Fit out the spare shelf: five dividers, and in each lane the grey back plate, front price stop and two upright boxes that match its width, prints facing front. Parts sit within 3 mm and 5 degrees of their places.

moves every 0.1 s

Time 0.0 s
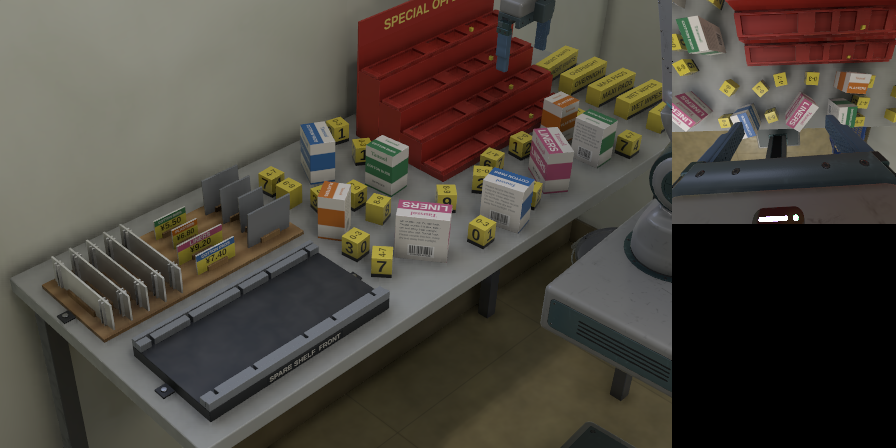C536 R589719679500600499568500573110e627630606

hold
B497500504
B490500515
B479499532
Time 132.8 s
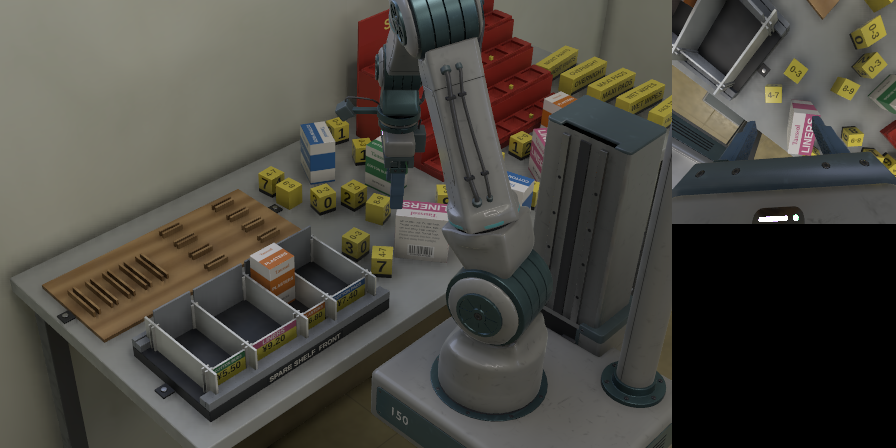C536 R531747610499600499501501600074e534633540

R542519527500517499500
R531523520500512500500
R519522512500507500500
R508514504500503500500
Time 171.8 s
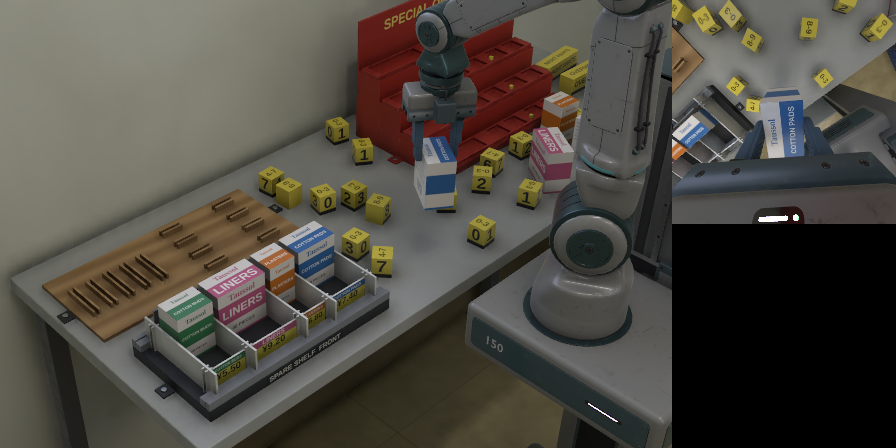C536 R543730610500600501599499512049e598627558

R455492465499531501500
R455494464499530500500
R454495464500530500500
R454497464500531500500
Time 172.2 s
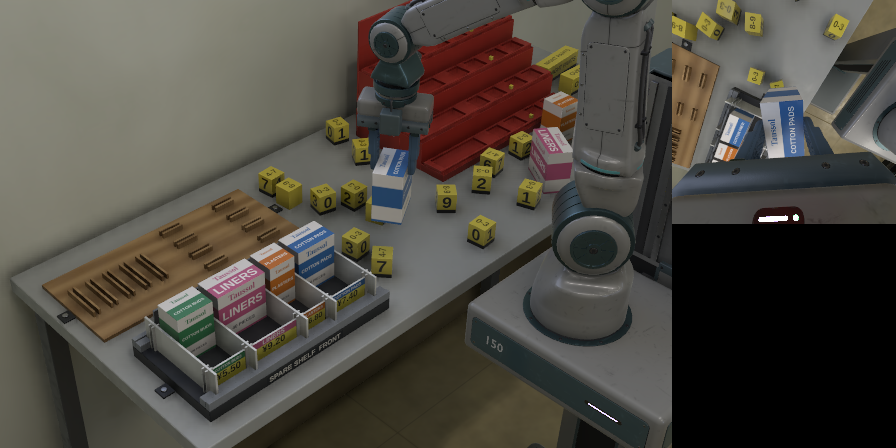C536 R525727596501600501596499470049e592627557

R455499464499531501500
R457504466499529501500
R461509469500526500500
R472515478500519500500
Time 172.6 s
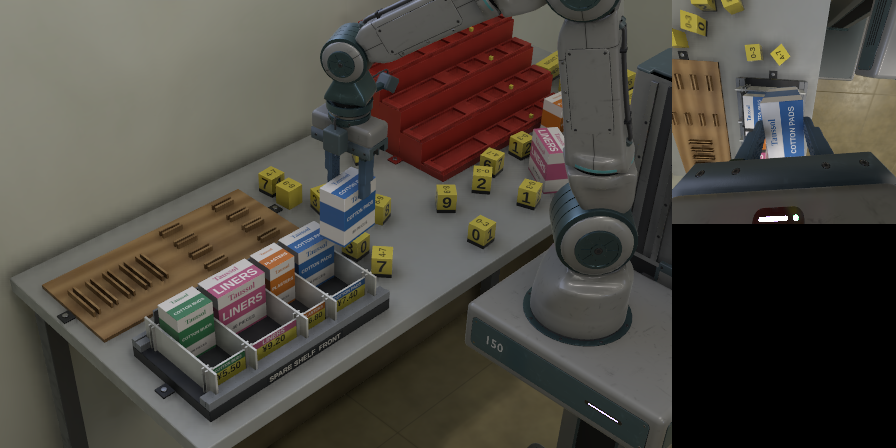C536 R508729582501600500576499435049e580628557

R484517487500511501500
R495512495499505501500
hold
R500500501500500500500
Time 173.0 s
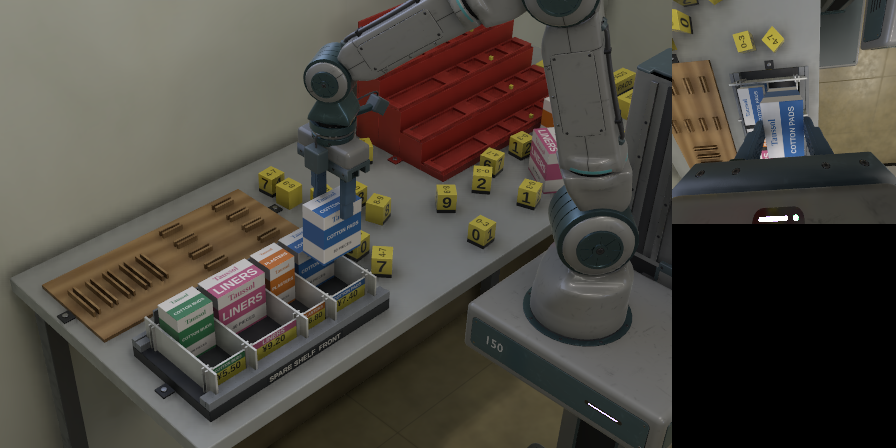C536 R503734579501600500569499428049e575630556

hold
hold
R500501500
R500504500
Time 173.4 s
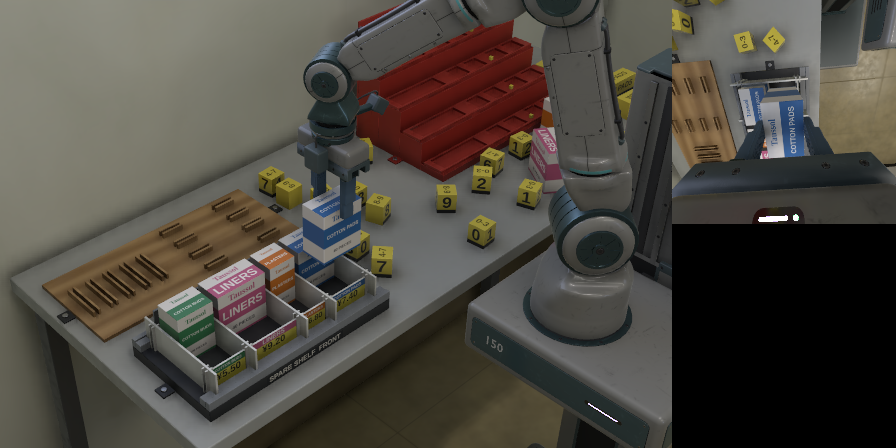C536 R503734579501600500569499428049e575630556

R500513500
R500523500
R500532500
R500538500e476507506
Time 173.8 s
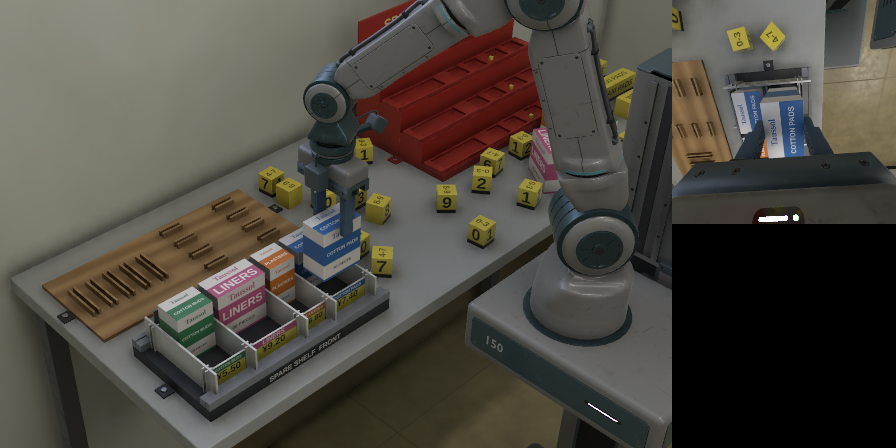C536 R503744579501600500569499428049e570631556

R500539500e475509506
R500536501
R500527500500500500500
R500518500
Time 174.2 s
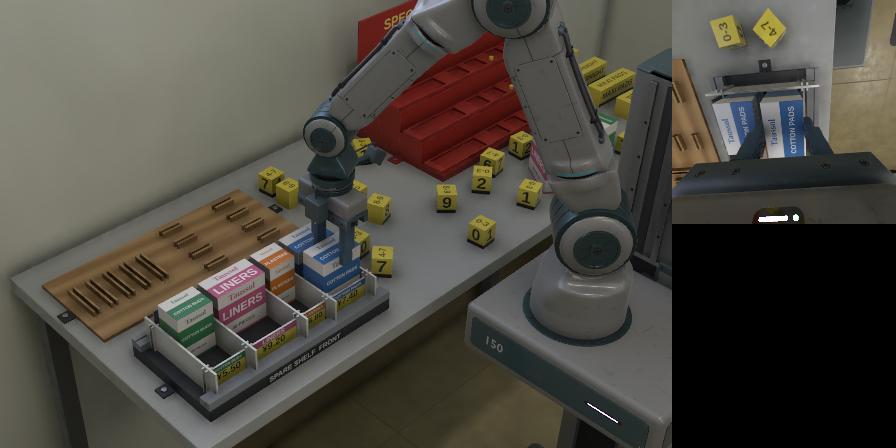C536 R503757579501600500569499428049e560634558

R500510500
R500505500
R500502500
hold
hold
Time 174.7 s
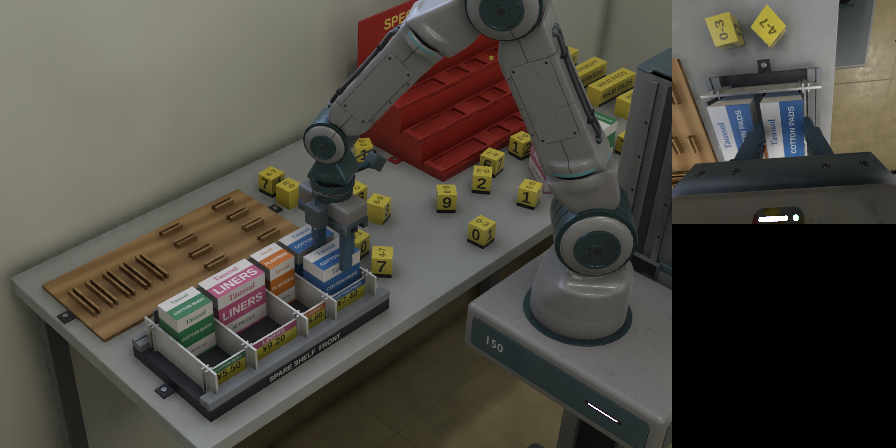C536 R503759579501600500569499428049e558635559

R500501500500500500503
hold
hold
hold
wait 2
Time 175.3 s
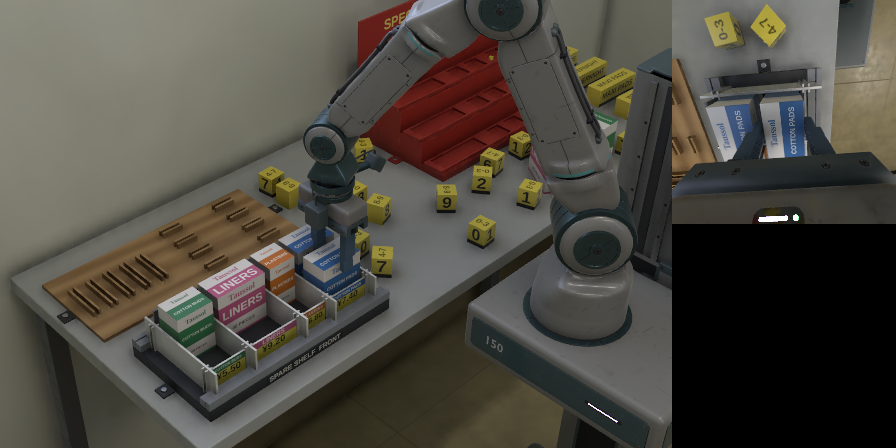C536 R503759579501600500569499428052e558635559

R500487500
R501475501
R507471507500498500500
R516476514500496500500
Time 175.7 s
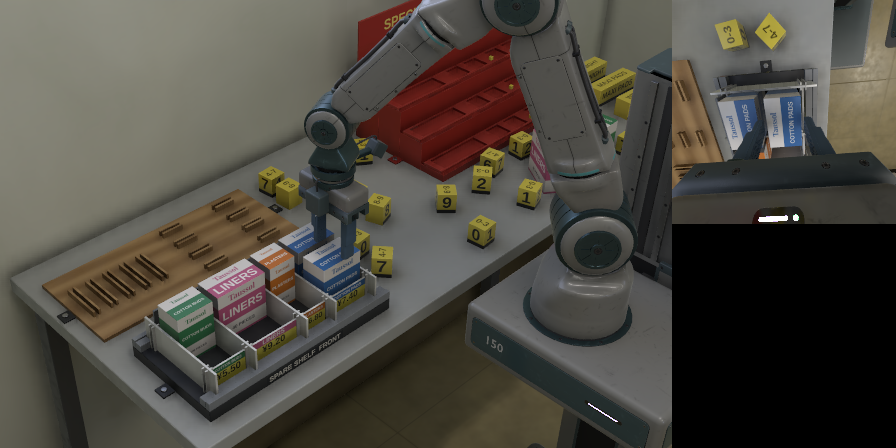C536 R504752580501600500570499428052e564633558

R527482525500493499500
R535486532500491500500
R540490537500490500500
R541492538500489500522
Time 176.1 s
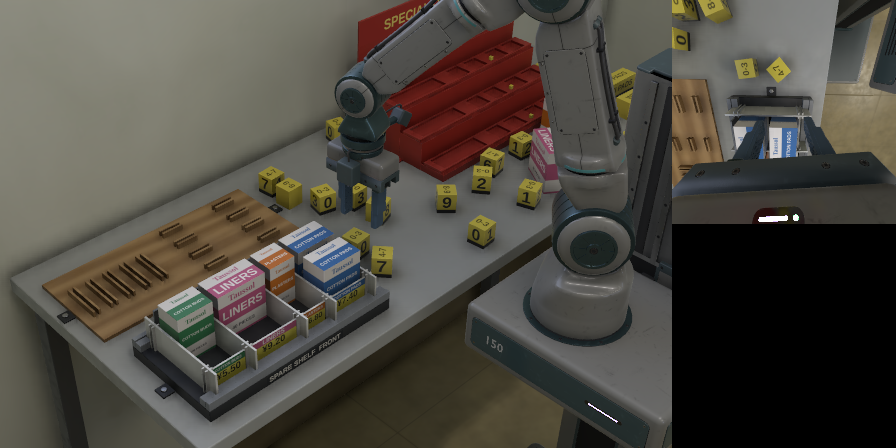C536 R517746592501600500577499437052e575630560

R541494538500489499500
R541495538500489499500
R542497539500489500500
R542498539500489500500
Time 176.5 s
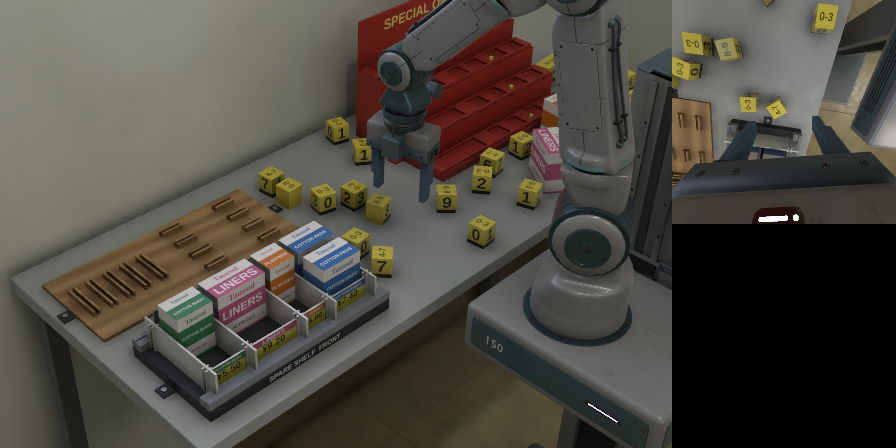C536 R533743607501600499586499450074e583628562

R542499538501489500500
R541500538501489499500
R541500538500489499500
R541501539500489499500
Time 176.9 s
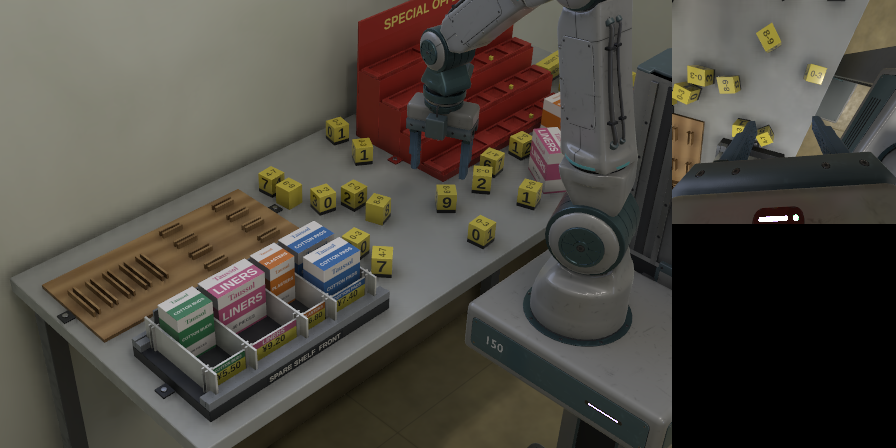C536 R550743623501600500593499463074e585628565

R541502539500489500500
R541502538501489500500
R542502538501489499500e496504521
R542503538500489499500e496506525
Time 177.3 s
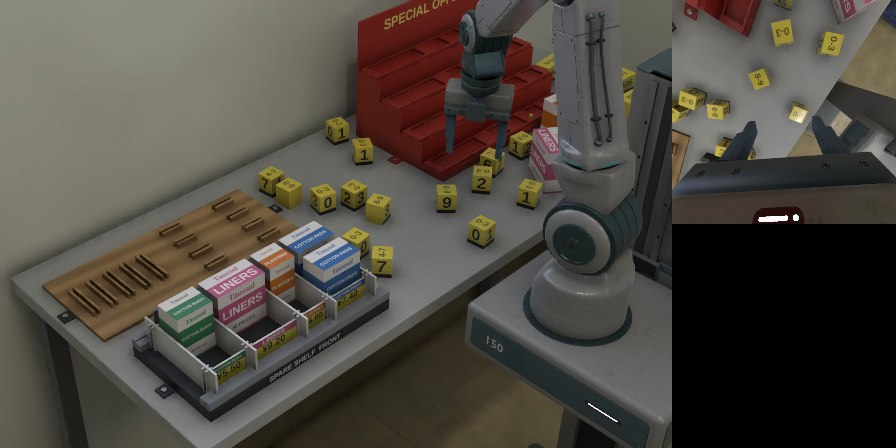C536 R567744638500600500598500478074e583630572

R542504538500489500500
R541505538500489500500
R541506538501489500500
R541507538500488500500
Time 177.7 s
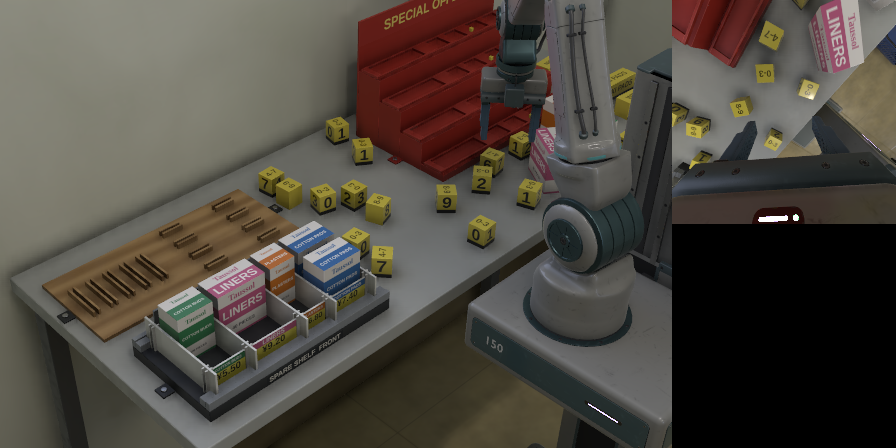C536 R583746654500600500600500493074e581634584

R541508538500489500500
R540509537500489500500
R539513536501489499500
R537516534501490499500
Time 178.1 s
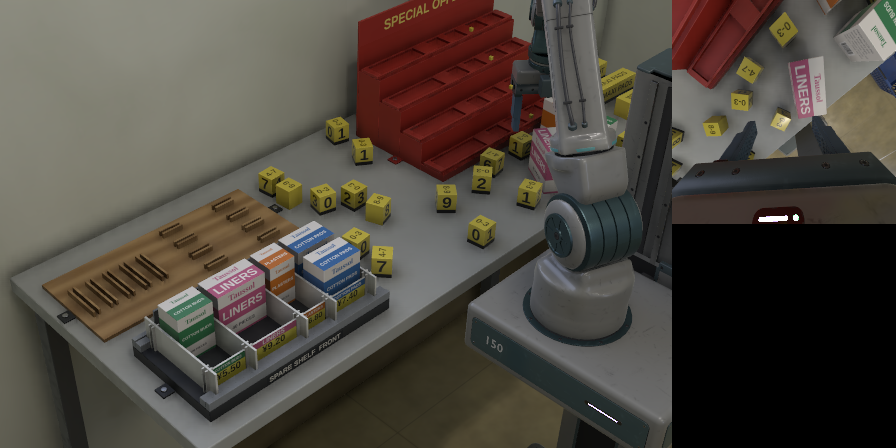C536 R600750669500600499600500509074e583640600

R528518526501493500500
R519517517500495500500
R508511508
hold
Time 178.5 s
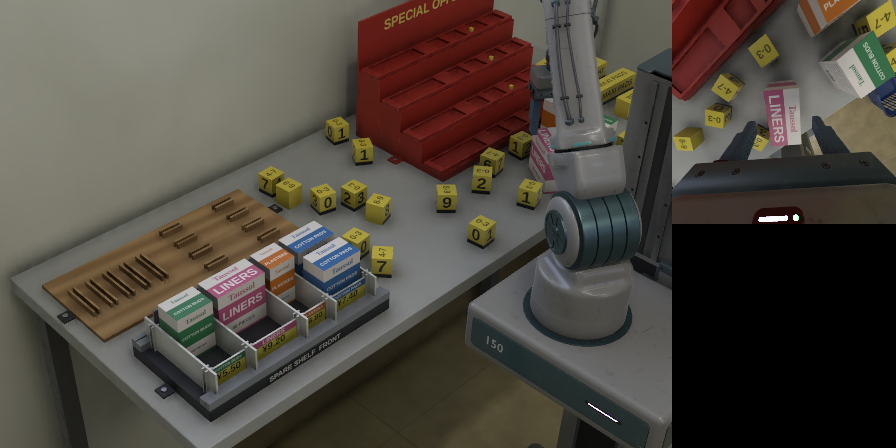C536 R608756677500600499599500517074e586646610

hold
hold
hold
R500505499501500500497
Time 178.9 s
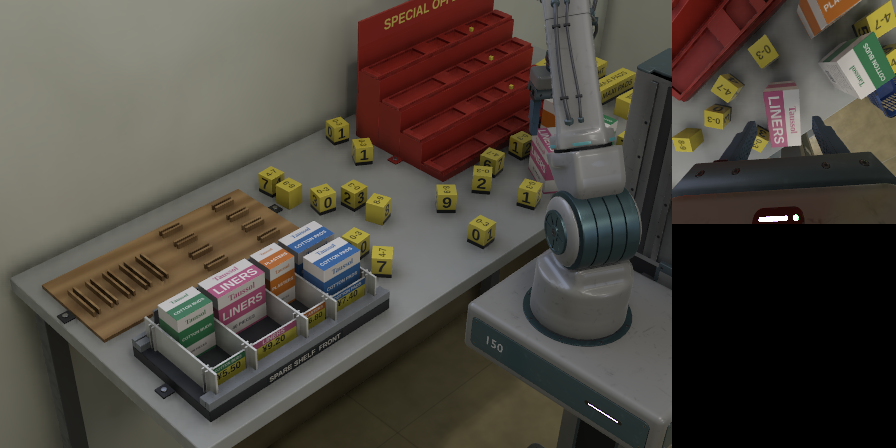C536 R608756677500600500599500517074e586646609

R500510499
R500515499500500500497
R500516500500500500497
R500514500
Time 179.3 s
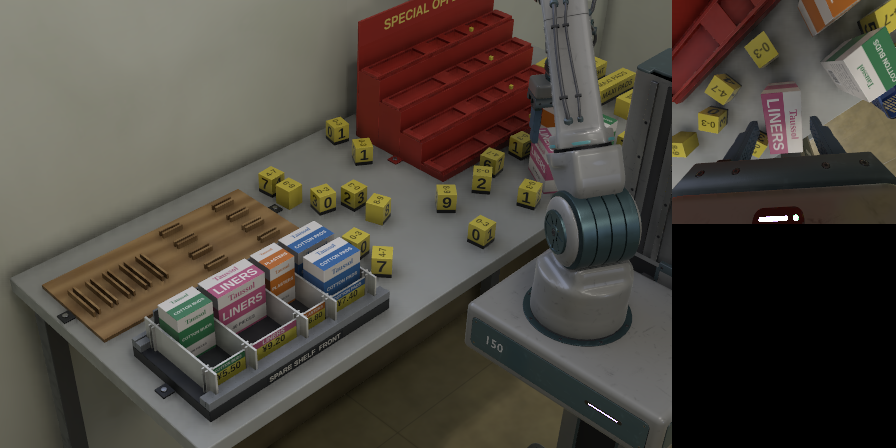C536 R608762677500600500599500517068e586648612

R500510500500500500497
R499505500
R499502500500499500497
hold
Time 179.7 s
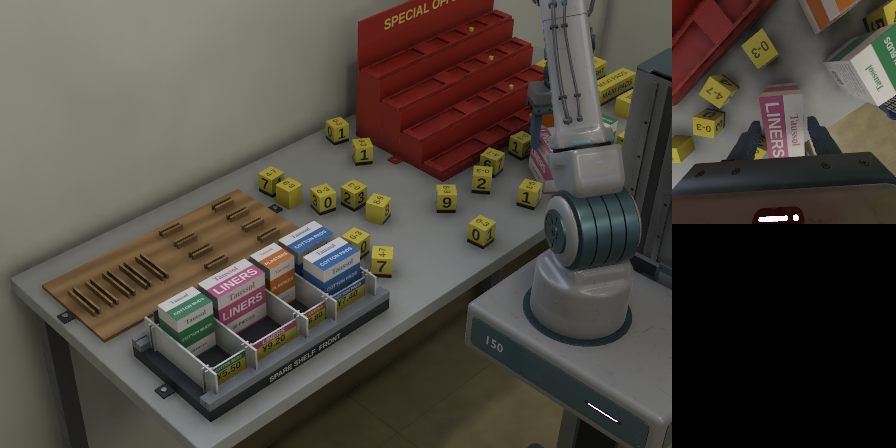C536 R608764677500600500599500517062e586649613

R500500500500500500497
hold
R500499500500500500497
hold
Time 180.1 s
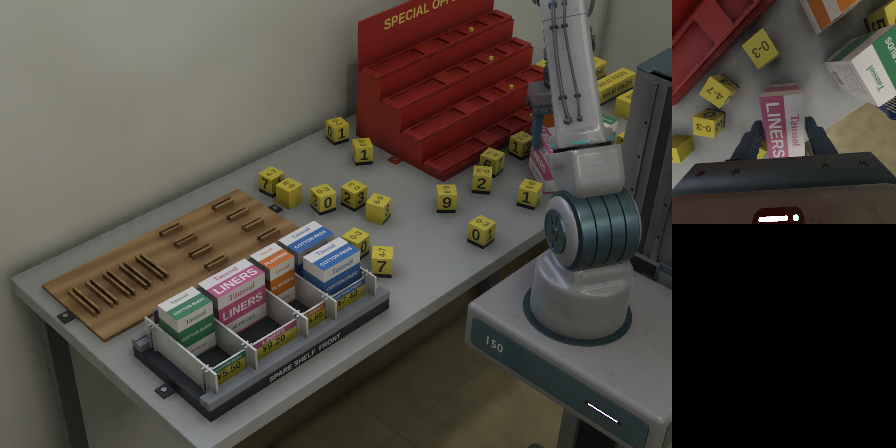C536 R608764677500600500599500517056e586649613

R500500500500500500497
hold
R500500500500500500497
hold
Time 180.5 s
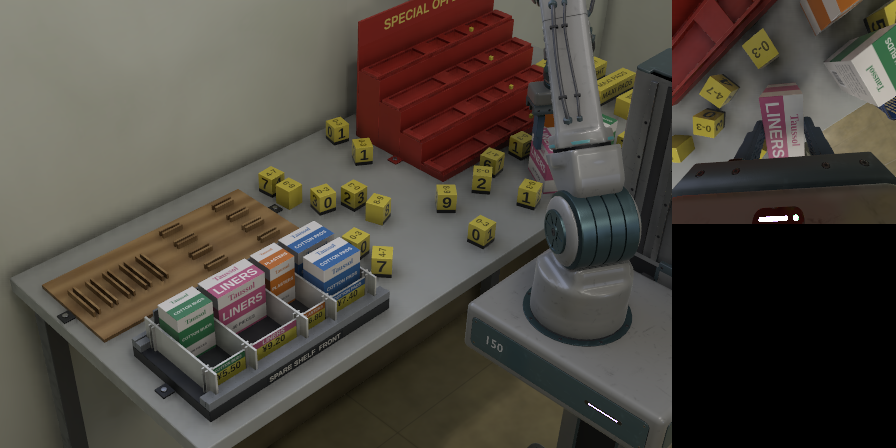C536 R608764677500600500599500517050e586649613

R500500500500500500497
R500500500
R500500500500500500497
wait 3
R500484500
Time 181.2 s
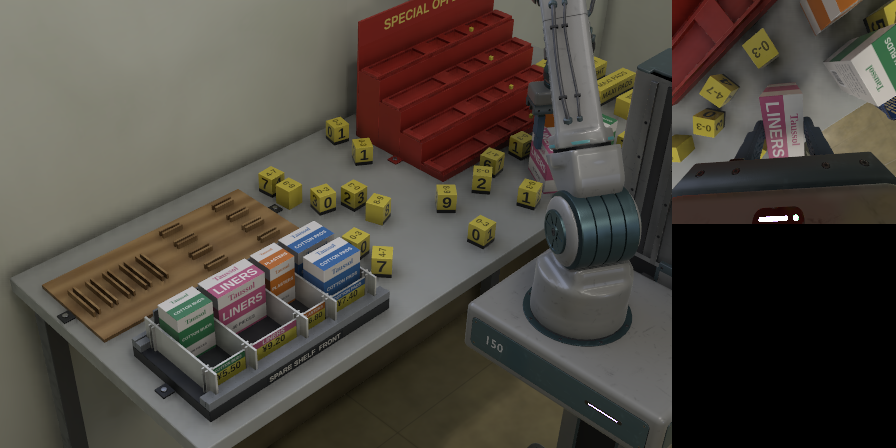C536 R608764677500600500599500517049e586649613

R500469500
R499459499
R497461496500499500500
R489466489500495500500
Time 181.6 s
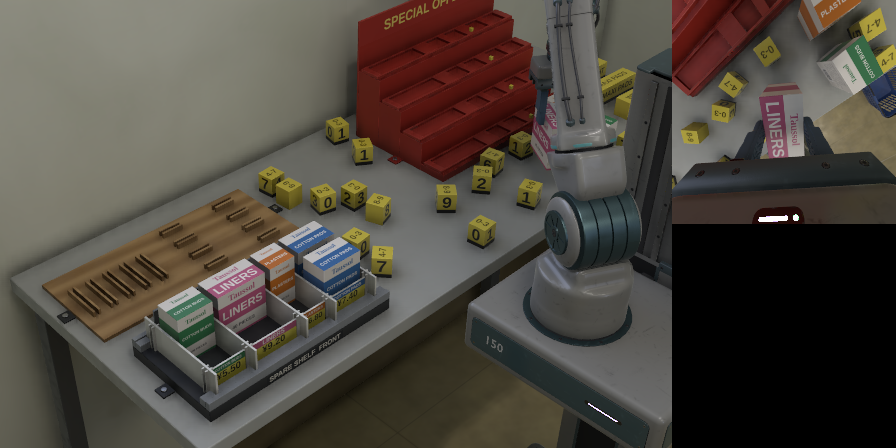C536 R607749676500600500598500518049e586644606

R479472480500490500500
R469478471500486500500
R463482465500483500500
R459485462500481500500
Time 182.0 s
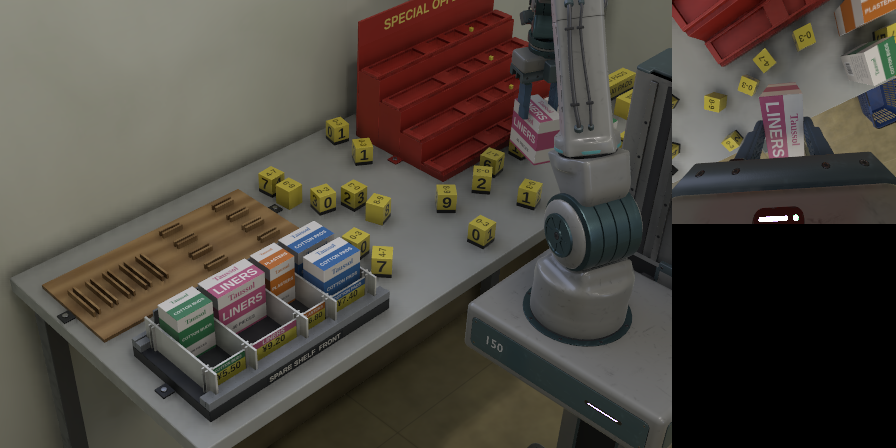C536 R595740664500600501592500538049e585636591

R458486461499481500500
R458487462499481500500
R459489462499481500500
R459490461500481501500
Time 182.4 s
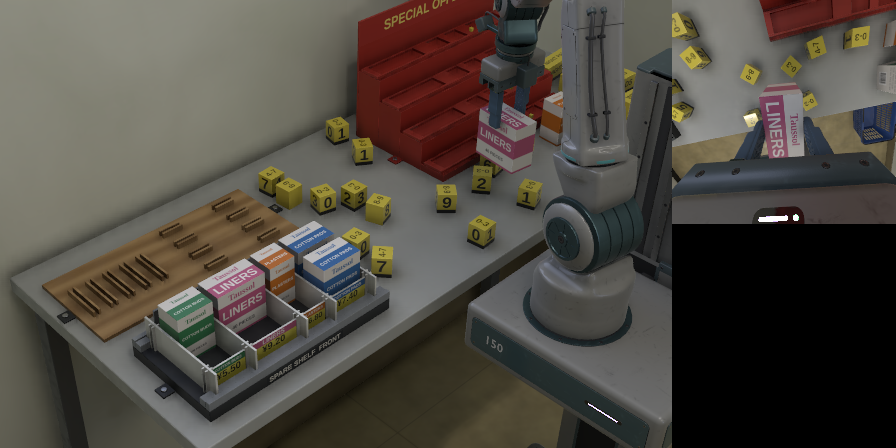C536 R578735648500600500579500562049e587630576

R458491461500481501500
R458491461500481500500
R458492461499481500500
R458493461499480500500
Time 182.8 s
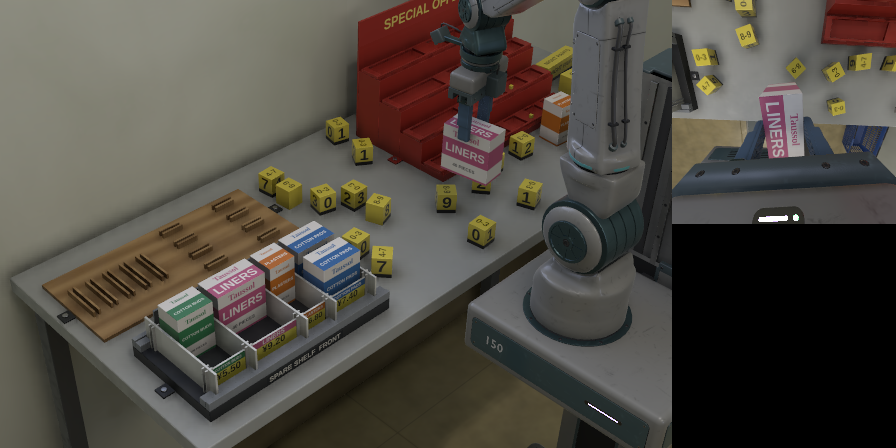C536 R561732632500600500560500580049e592628564

R458493461499480500500
R457494461500481500500
R457494461500481501500
R458495461500481501500
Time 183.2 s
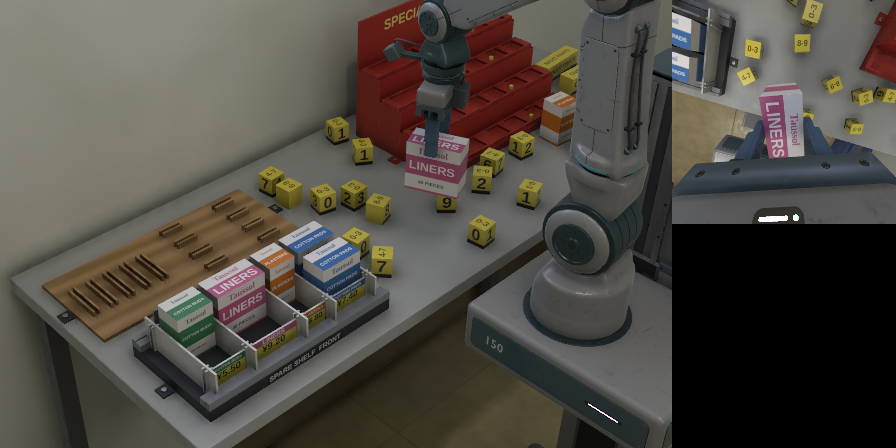C536 R544729616499600500535500594049e594627558

R458495461499480500500
R458495461499480500500
R457496461499481500500
R457496461500481501500
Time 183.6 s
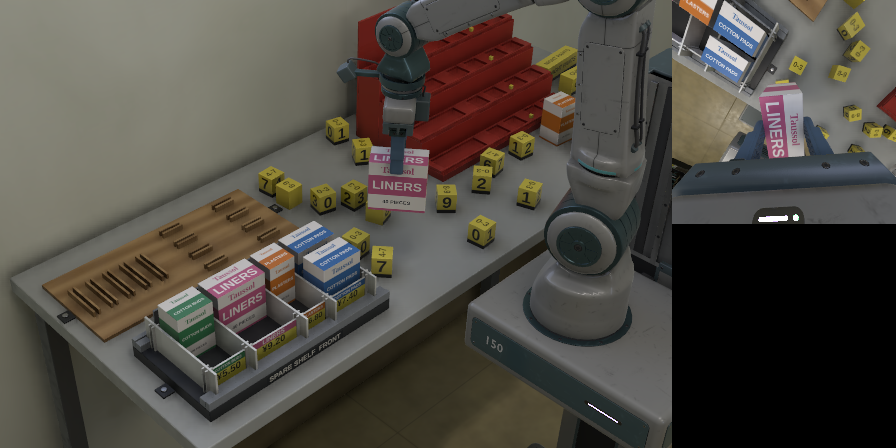C536 R527728601500600500509500600049e592627557

R458497460500481501500
R458497460500480500500
R458498460500481500500
R457498461500481500500
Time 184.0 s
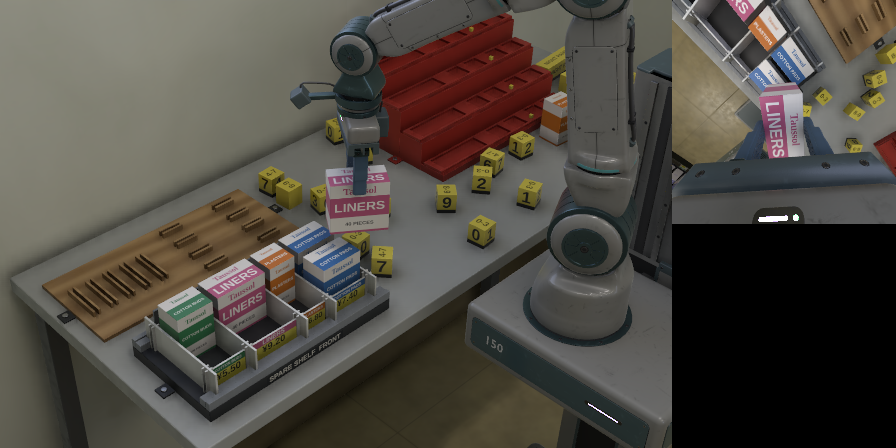C536 R510727585500600500482500598049e585628558

R457499461499481501500e475504507
R458500461499480500500
R458501462500481500500
R458502460500480500500
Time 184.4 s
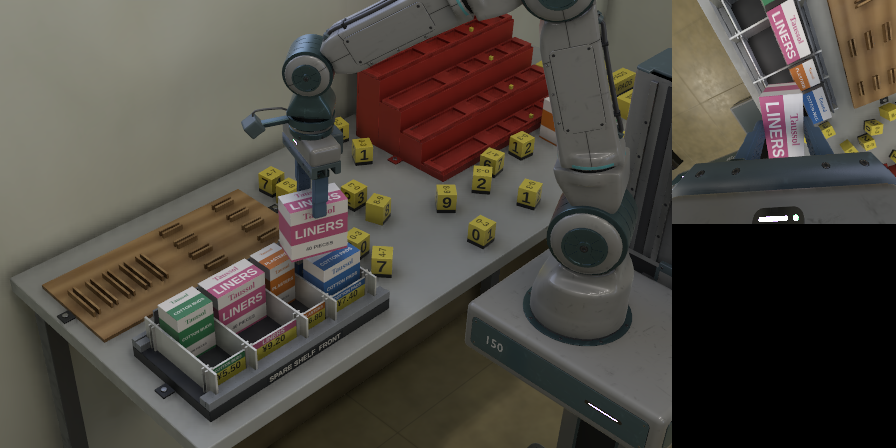C536 R493727569500600500456500590049e574630560

R458503460500481501500
R460506463500481501500
R463510466500483501500
R472514474499487500500
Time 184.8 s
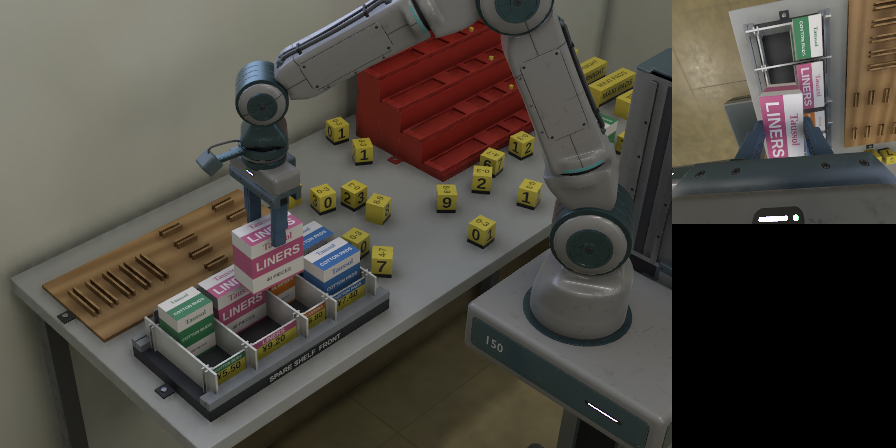C536 R477730554500600500434500575049e560635561

R483515484499492500500
R493510494
hold
hold
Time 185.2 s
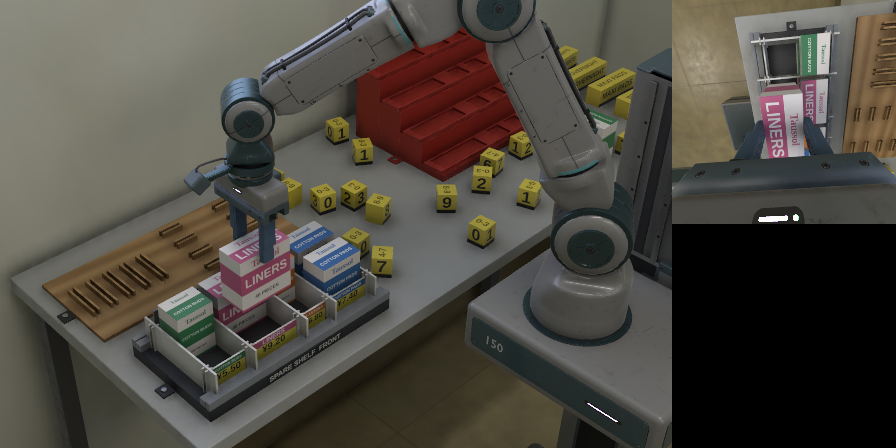C536 R474733551500600499431501572049e554638561

hold
hold
R500501500501500501500
R500504500
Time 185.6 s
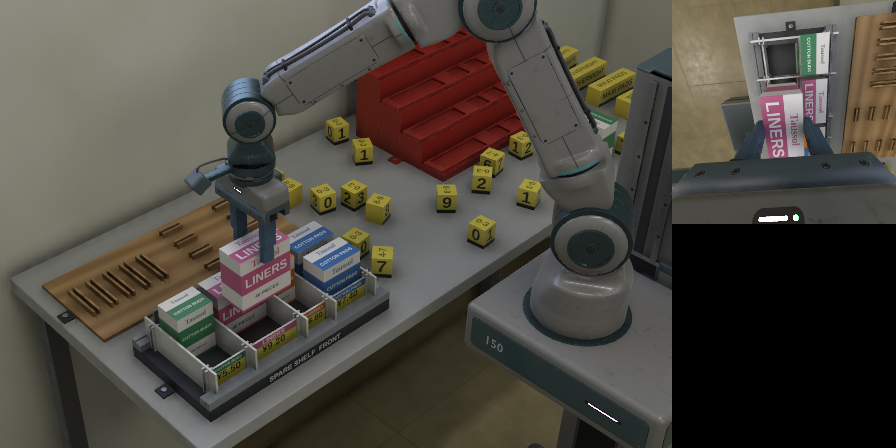C536 R475734551499600500431500572049e554637560

R500513500
R500523501
R500533501
R500538500
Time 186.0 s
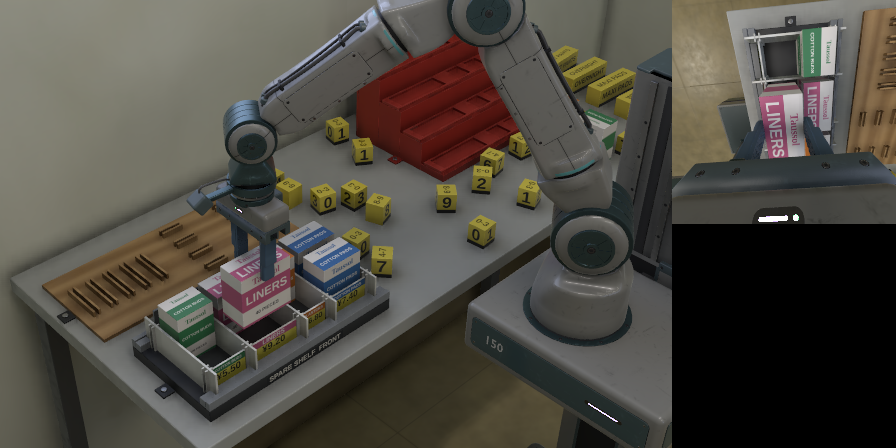C536 R474744551499600500431499572049e551639561

R501539499
R500535499
R501527500
R500518501
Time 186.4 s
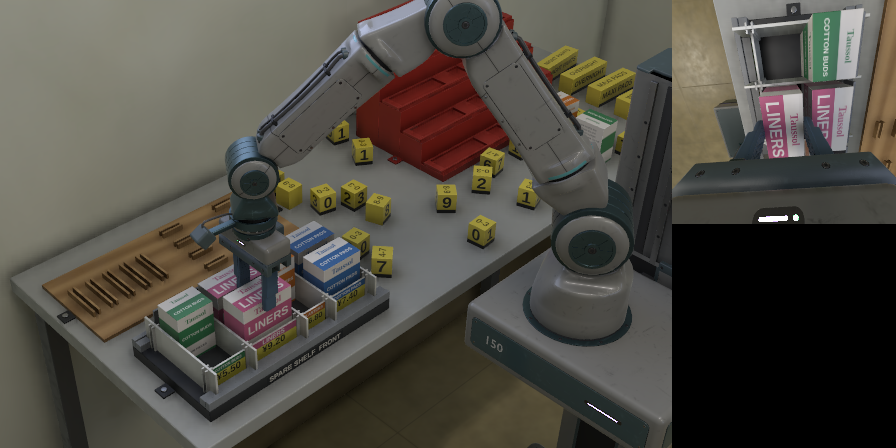C536 R475757551499600500431499572049e544643561

R500511500
R500506500
hold
hold
R500501500500500500504
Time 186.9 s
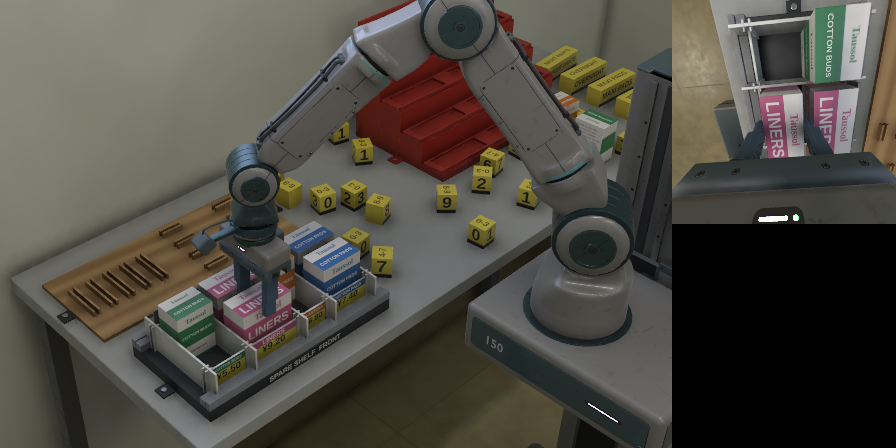C536 R475759551499600500431499572049e543644561

hold
hold
hold
hold
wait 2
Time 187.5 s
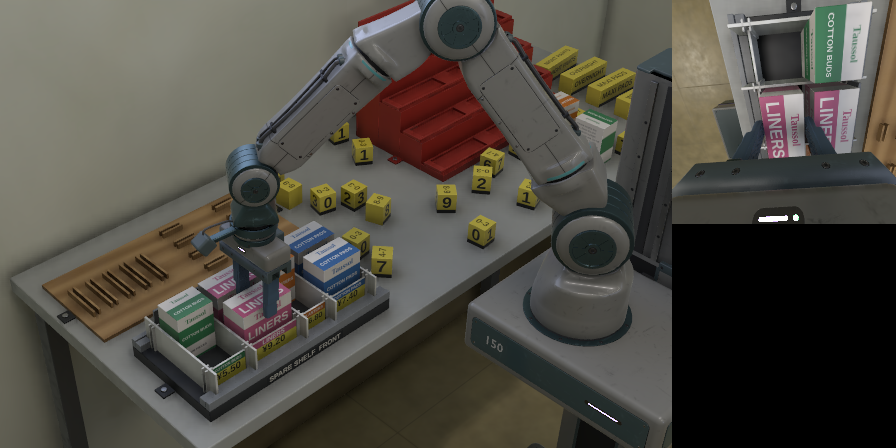C536 R475759551499600500431499572053e542644561

R501487500
R502476501
R508473507500502500500
R516479515500504500500
